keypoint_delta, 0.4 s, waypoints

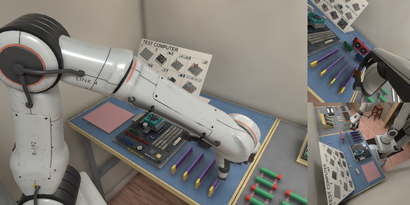R 207 597 492, 1 100 0, 47 -1 88, 6, tips 24 47 155, 25 84 157, 9 64 89, -14 61 80, -31 59 73. Base. Camera 667, -2 56 83, 100 4 0

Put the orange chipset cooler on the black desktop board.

R420487547509499501484500495t501507497i501494498m500500500r500500499l501500500 B500500500
